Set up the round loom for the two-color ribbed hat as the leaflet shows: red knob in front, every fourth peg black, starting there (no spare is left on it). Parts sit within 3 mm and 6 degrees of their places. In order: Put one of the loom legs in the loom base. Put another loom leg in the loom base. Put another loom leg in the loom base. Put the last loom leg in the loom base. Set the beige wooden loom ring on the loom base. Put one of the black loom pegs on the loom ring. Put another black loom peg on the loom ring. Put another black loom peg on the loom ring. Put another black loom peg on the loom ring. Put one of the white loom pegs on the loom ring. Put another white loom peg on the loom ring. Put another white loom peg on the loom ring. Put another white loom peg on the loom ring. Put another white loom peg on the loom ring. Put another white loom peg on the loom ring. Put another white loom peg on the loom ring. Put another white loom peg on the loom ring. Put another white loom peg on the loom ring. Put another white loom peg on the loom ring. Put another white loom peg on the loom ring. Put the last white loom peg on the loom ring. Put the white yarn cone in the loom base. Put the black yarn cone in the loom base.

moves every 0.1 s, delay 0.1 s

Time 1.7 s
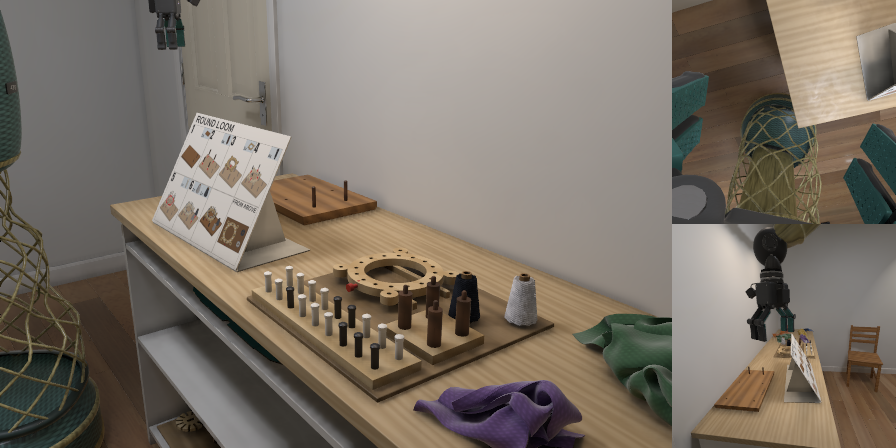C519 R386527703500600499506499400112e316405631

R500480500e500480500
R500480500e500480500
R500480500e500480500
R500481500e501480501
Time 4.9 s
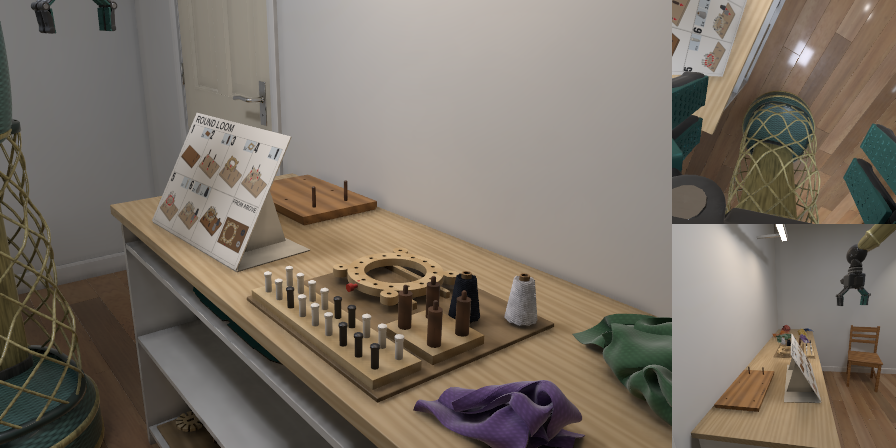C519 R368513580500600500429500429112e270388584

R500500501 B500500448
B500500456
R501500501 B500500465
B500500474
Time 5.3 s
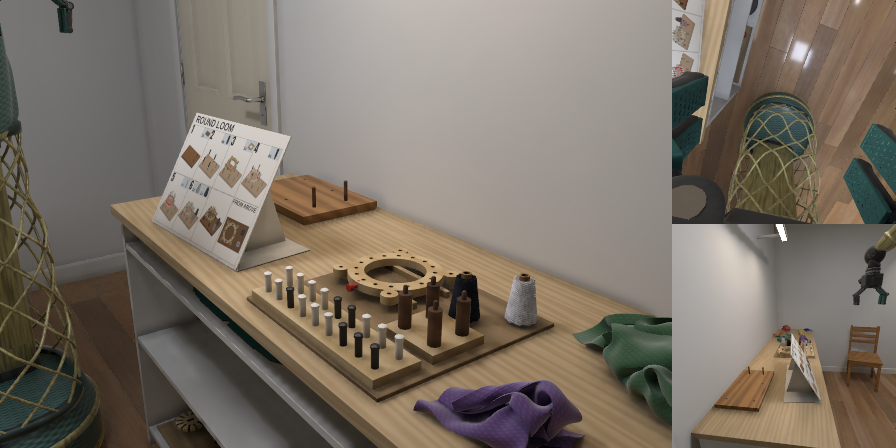C519 R354513561500600500419500441112e258388580

R501500501 B500500483
R501500502 B500500492
B503500498
B509500500
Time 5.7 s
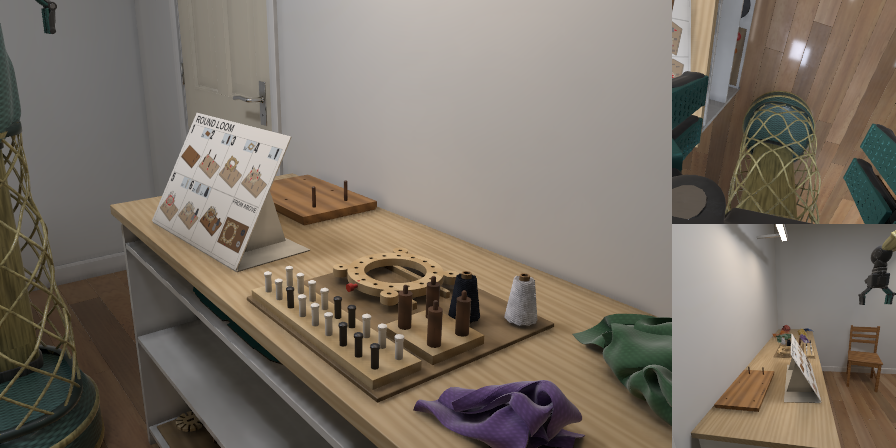C519 R350513557500600500417500444112e253388580

B517500501
B525500501
B533500500
B540500500
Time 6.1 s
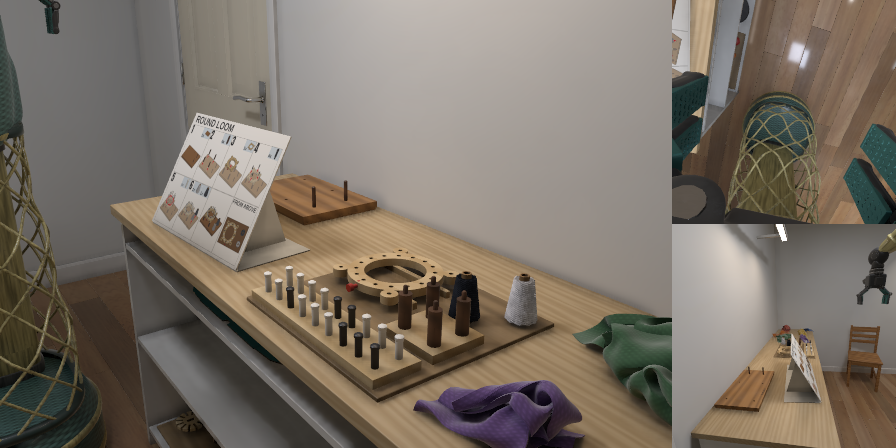C519 R355513550500600500417499444112e257388574

R501500499 B546500500
B551500500
B556500500
B561500500
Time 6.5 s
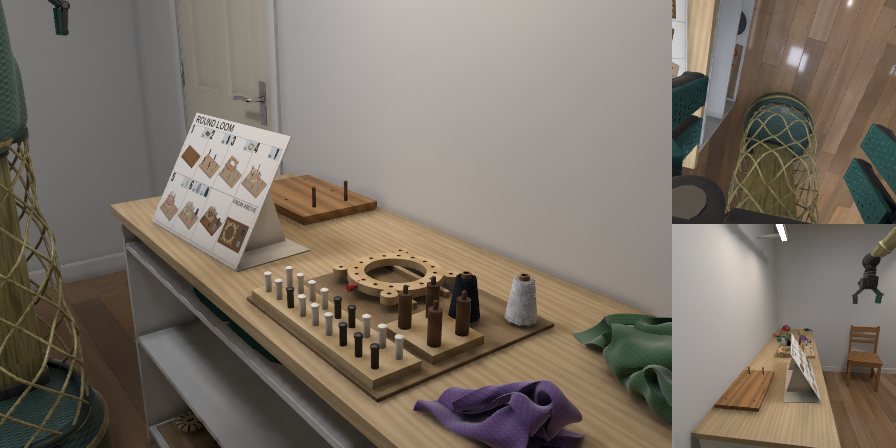C519 R367513532500600500417499444112e268388558

B564500500
B566500500
B567500499
B568500499
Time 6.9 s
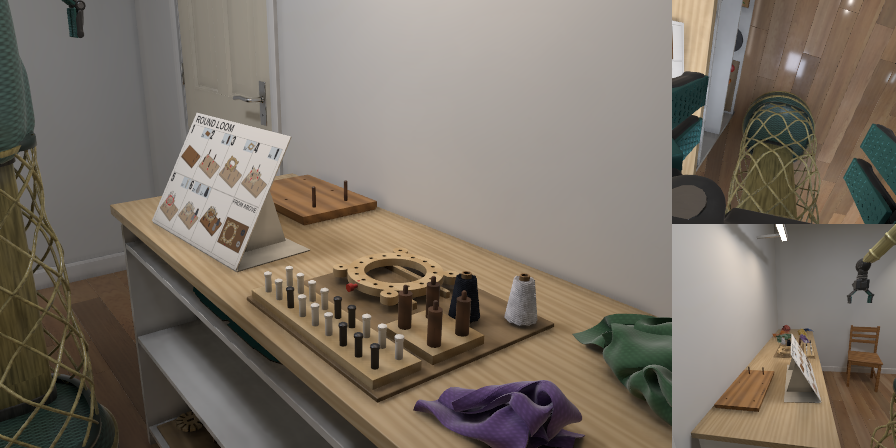C519 R383513509500600500417499444112e283388535

B567500500
B564500500
B562500500
B559500500
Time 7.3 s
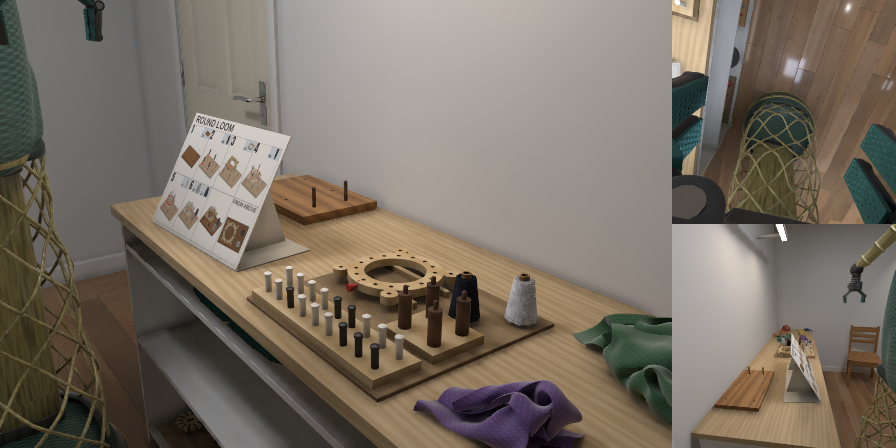C519 R399513484499600500417499444112e299388510

B554500499
B549500499
B543500500
B536500500
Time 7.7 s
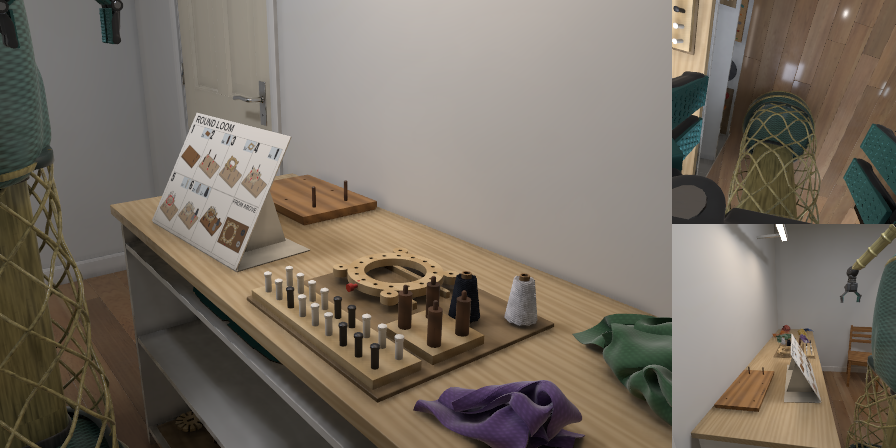C519 R411513465499600500417499445112e313388490

B528500500
R499499502 B521500500
B513500500
hold
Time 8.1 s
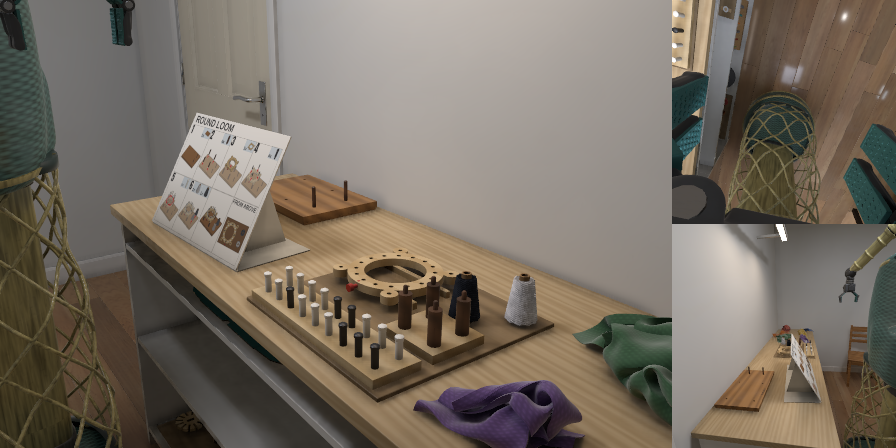C519 R418513456499600500417499445112e320388480

B501500503
B500500509
B499500516
B499500523
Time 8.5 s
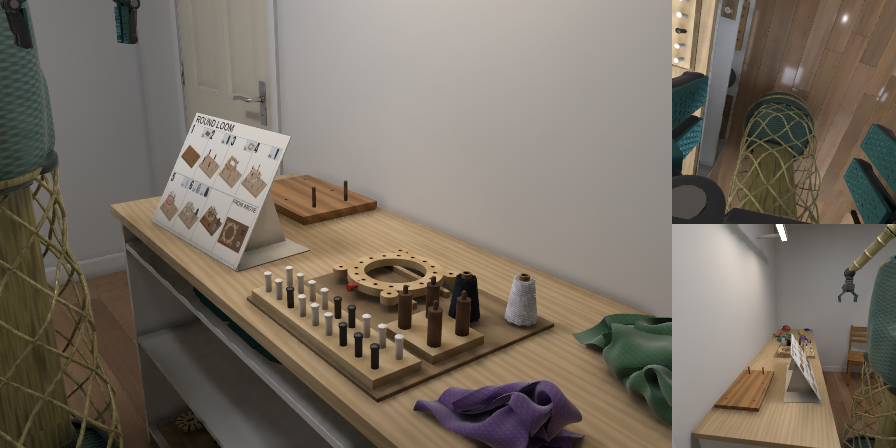C519 R419513457500600500418500443112e322388479

R501500501 B500500530
B500500536
B500500542
R501500501 B500500547
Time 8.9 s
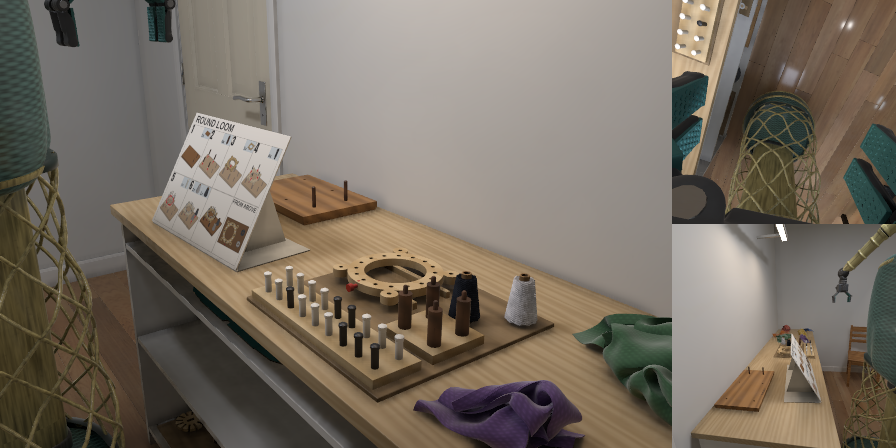C519 R429513469500600500424500435112e329388480

B500500553
B500500558
B500500562
B500500566
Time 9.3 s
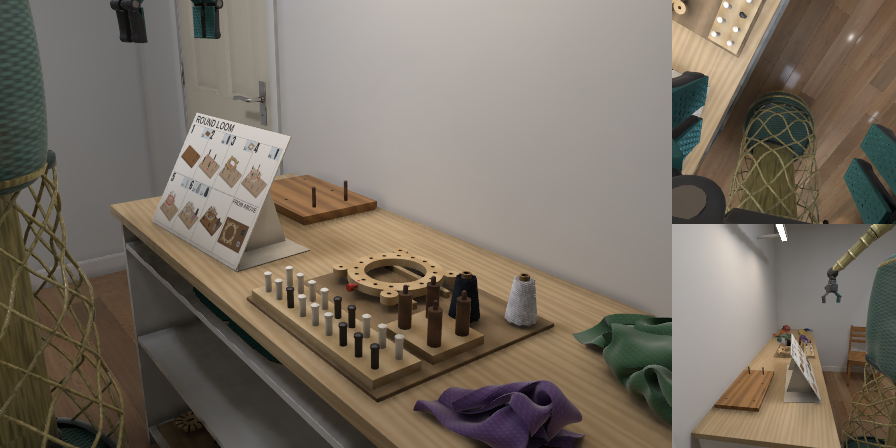C519 R443513490500600500436499424112e341388485

B500500571
R500500501 B500500575
B500500578
B500500580
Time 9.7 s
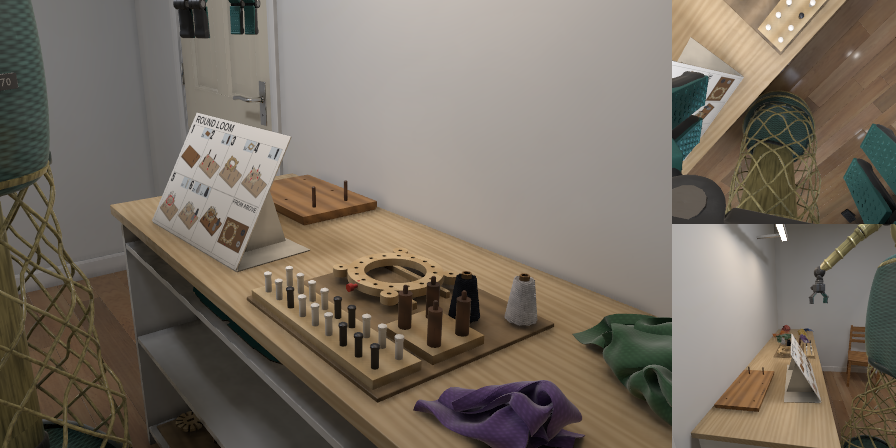C519 R454513522500600500454499411112e356388493

B500500581
B500500582
B500500583
R500500501 B500500584
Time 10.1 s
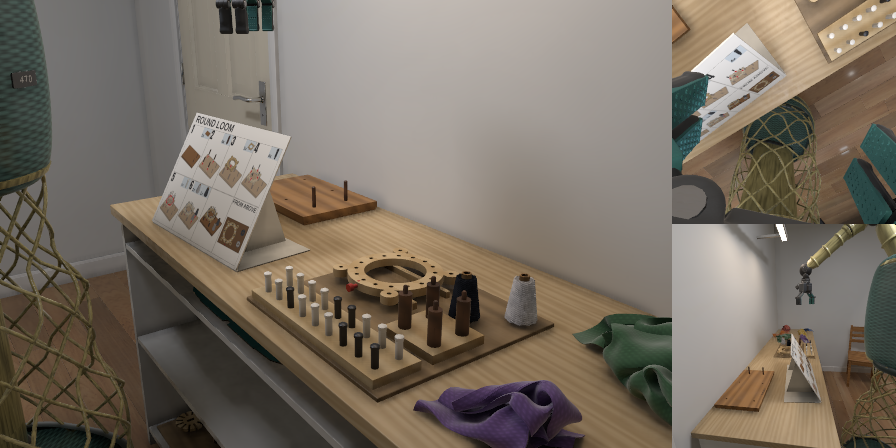C519 R459513559500600499477499403112e371388507

B500500585
B500500583
B500500581
B500500580
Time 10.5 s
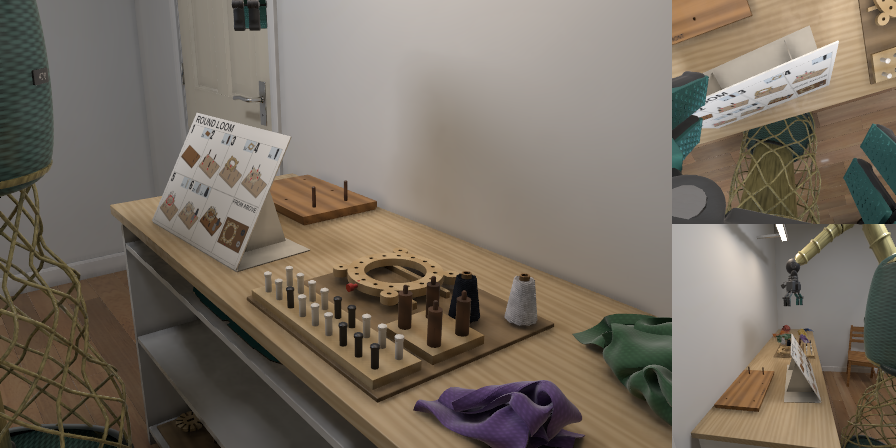C519 R454513598500600499503499400112e382388525

B500500578
B500500574
B500500571
B500500568
